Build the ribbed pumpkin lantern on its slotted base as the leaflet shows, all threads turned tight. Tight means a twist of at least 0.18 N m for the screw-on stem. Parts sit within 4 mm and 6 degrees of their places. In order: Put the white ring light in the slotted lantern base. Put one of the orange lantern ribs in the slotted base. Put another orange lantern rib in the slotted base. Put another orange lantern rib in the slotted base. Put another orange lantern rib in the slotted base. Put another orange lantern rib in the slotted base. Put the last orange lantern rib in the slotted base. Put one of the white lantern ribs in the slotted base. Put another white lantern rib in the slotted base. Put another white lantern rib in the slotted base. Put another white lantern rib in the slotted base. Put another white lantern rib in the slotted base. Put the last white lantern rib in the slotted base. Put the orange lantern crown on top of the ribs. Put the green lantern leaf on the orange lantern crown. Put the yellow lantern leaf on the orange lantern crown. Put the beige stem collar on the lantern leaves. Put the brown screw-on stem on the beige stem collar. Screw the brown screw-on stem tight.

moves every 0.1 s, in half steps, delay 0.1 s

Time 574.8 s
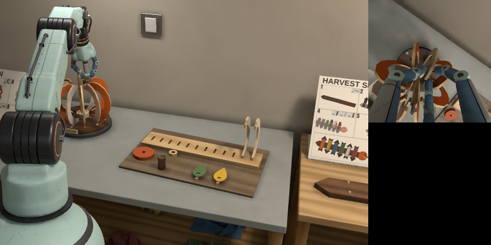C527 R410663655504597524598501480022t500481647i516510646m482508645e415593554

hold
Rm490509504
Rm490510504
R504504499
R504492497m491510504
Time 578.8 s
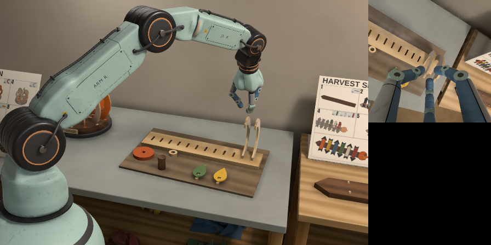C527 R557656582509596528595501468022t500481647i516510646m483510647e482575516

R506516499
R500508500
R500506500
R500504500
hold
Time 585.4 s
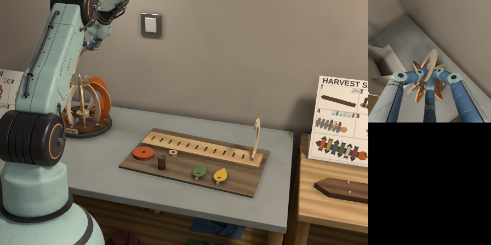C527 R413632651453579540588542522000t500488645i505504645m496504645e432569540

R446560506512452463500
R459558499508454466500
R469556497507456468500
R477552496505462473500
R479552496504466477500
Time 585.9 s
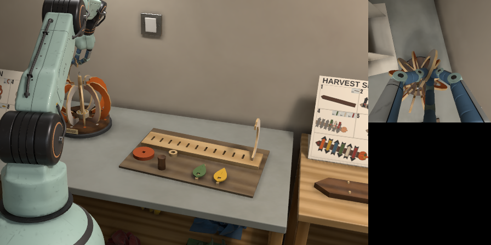C527 R401648652464589529578511562000t500488645i505504645m496504645e423577547

R485544497503476483500
R491534497500486490500
R498518498499494496500
R500512500
R500508500
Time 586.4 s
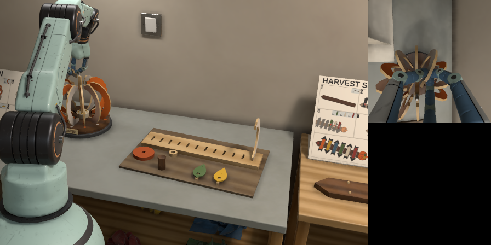C527 R398657651470592525567502574000t500488645i505504645m496504645e419582549

R500506500
hold
R502502500
hold
hold
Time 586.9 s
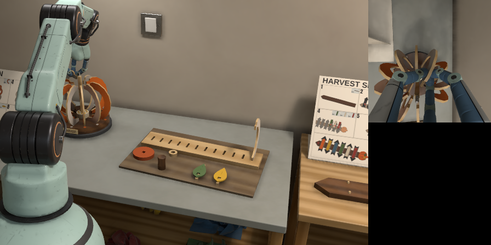C527 R398658651470592525568502574000t500488645i505504645m496504645e419583550

hold
R501504504499500496500
R503508506499502494500
R501510506
R500508502
hold
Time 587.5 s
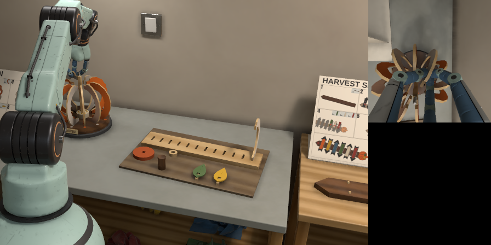C527 R399660652472593525568501573000t500488645i505504645m496504645e419585551

hold
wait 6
R498500500
hold
hold
hold
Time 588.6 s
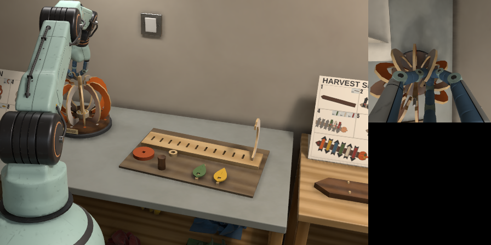C527 R398660652472593525568501573000t500488645i505504645m496504645e419585551

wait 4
R500508500
R500514500
R500514500
R500512500
R498510502500500498500
R495508505497500494500
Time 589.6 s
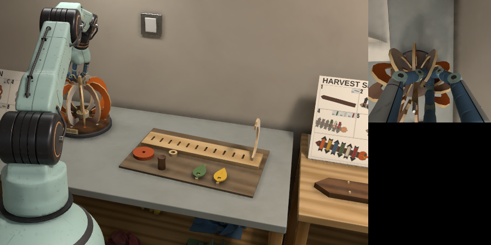C527 R398663652472593525568501573000t500488645i505504645m496504645e419586551

R493508505495500495500
R493510505
R497512505
hold
hold
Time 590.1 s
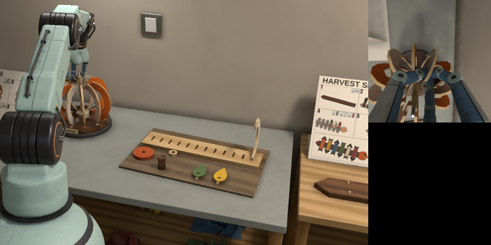C527 R398664652475594523568500573000t500488645i505504645m496503645e417589553

R497512505
Rt500528481
R499512504498498500500
hold
R498512502
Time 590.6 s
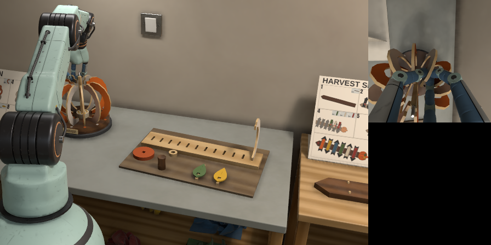C527 R397664652476594523568500573000t500488645i505504645m496503645e417590553

R498512502500500502500m532481466
hold
hold
R498506502
R498500502
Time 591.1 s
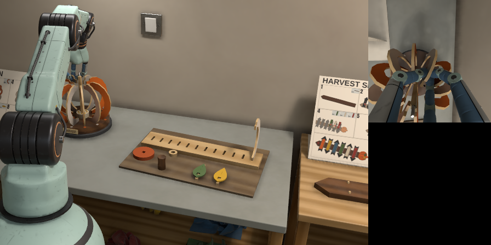C527 R397664652476594523568500573000t500488645i505504645m496503645e417590553

hold
Rm532480465
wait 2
Rt500515492i481489486m519488485
Rt500501500i499500500m501500500
Rt500498500i502501500m498501500
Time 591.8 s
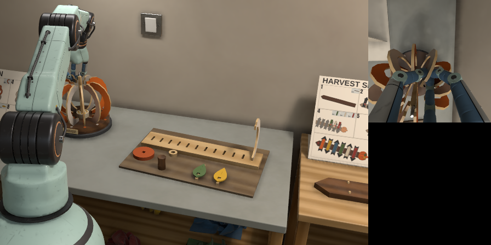C527 R397663653475594522568500573000t500488645i505504645m496503645e417590553

Rt500496500i503502500m497502500
R500502502t500494500i507503500m491505500
Rt500493500i507504501m489506501
Rt500496500i507503501m488506501
Rt500501500m488506502
